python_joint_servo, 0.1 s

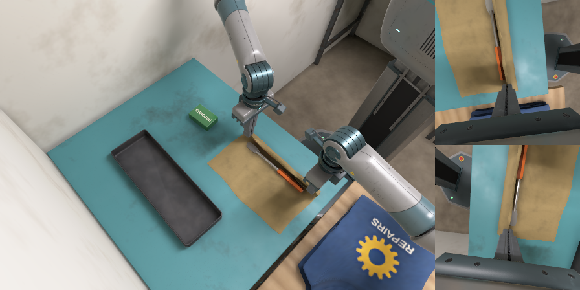R joints 84 33 -108 109 77 -72 -23, 538 -138 50, 0 1 -100, 98 21 0, 3. L joints 59 34 -78 119 65 -96 3, 479 126 49, -1 0 -100, -98 -21 1, 3. Torso joints 799. Base. Camera 908 284 899, -26 -44 -86, -87 50 1
right.servo_j([1.460, 0.574, -1.881, 1.907, 1.351, -1.250, -0.404])
right.gripper.move(0.003)
left.servo_j([1.026, 0.595, -1.365, 2.074, 1.126, -1.683, 0.052])
left.gripper.move(0.003)
torso.move(0.799)
base.move(0.000, 0.000, 0.000)

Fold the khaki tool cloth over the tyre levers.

right.servo_j([1.447, 0.531, -1.884, 1.799, 1.365, -1.232, -0.466])
right.gripper.move(0.005)
left.servo_j([1.029, 0.593, -1.364, 1.980, 1.116, -1.644, -0.031])
left.gripper.move(0.005)
